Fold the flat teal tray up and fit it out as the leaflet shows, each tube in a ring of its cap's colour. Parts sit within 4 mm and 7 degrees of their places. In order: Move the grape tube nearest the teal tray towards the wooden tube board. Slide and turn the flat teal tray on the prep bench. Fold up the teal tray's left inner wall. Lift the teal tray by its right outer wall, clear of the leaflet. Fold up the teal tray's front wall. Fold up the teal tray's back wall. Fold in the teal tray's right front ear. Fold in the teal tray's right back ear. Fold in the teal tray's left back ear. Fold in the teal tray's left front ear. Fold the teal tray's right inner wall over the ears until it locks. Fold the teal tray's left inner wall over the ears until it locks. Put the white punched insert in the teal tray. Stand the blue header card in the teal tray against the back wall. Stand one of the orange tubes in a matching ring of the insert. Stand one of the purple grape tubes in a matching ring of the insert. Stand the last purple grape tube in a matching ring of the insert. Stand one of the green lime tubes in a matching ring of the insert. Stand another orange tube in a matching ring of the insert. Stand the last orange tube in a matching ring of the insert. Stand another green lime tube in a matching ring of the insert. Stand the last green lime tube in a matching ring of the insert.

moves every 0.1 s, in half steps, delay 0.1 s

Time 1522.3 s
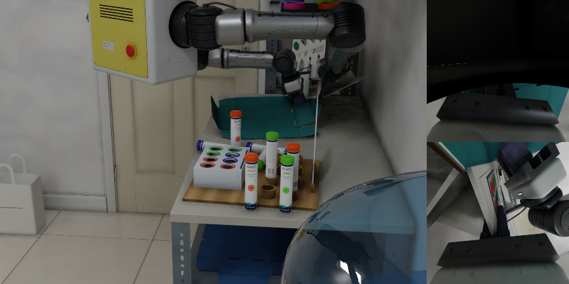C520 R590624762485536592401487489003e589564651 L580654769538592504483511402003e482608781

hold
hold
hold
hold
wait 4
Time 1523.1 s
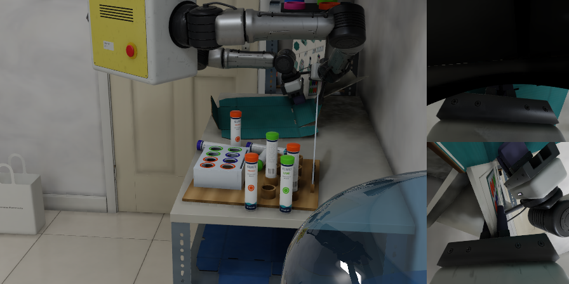C520 R590624762485536592401487489003e589564651 L580654769538592504483511402004e482608781

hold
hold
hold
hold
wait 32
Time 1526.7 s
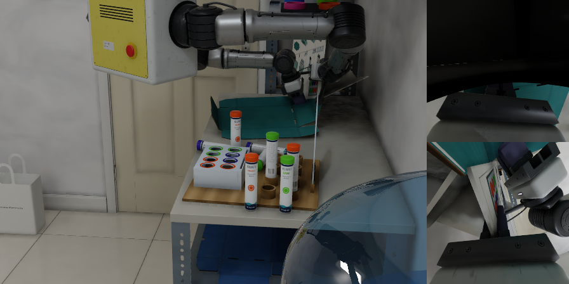C520 R590624762485536592402486489003e589564651 L580654769538592503484510402004e482608781

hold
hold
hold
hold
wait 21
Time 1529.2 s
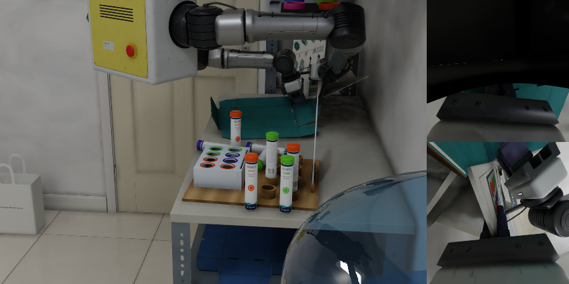C520 R590624762485536592401487490003e589564651 L580654769538592503483510402004e482608781

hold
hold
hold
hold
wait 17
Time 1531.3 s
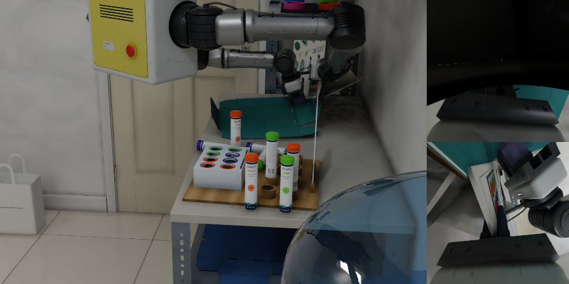C520 R590624762486536592401487490003e589564650 L581654769538592503483511402004e482608780

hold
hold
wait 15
L497512458
hold
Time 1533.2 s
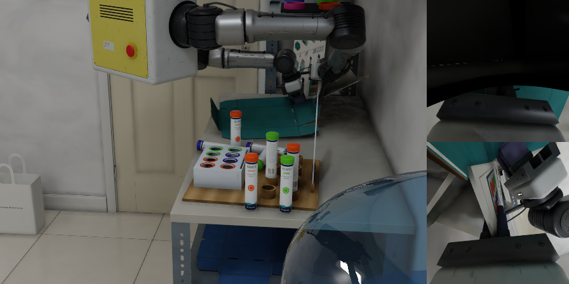C520 R590624762486536592401487490003e589564650 L581654769538592503482511402004e482607780

hold
hold
hold
hold
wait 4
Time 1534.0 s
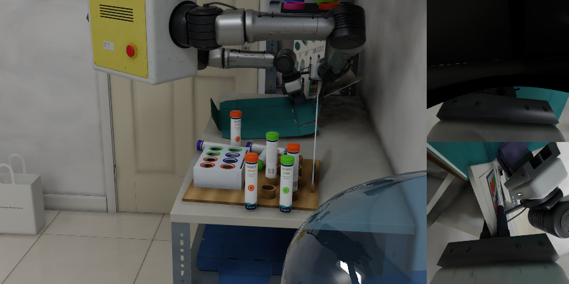C520 R590624762486536592401487490003e589564650 L581654769538592503482511402004e482607780

hold
hold
hold
hold
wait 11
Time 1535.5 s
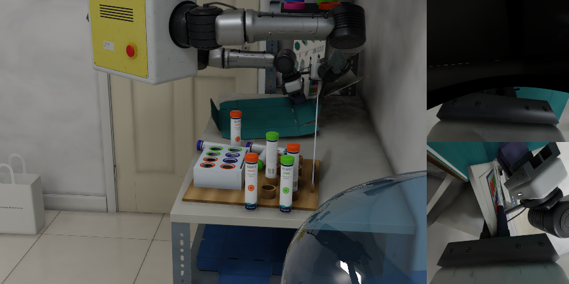C520 R590624762486536592401487490003e589564650 L581654769538593503482511402005e482607780

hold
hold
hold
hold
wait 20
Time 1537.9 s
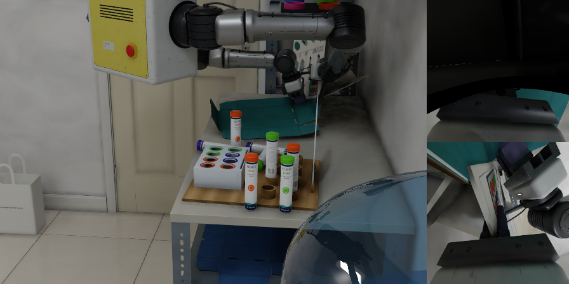C520 R590624762486536592401487490003e589564650 L581654769538593503481511402005e482607780

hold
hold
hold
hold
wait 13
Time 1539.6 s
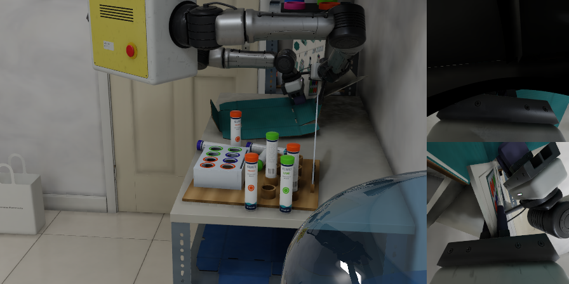C520 R590624762485536592401488489003e589564651 L581654769538593503481511402005e482607780

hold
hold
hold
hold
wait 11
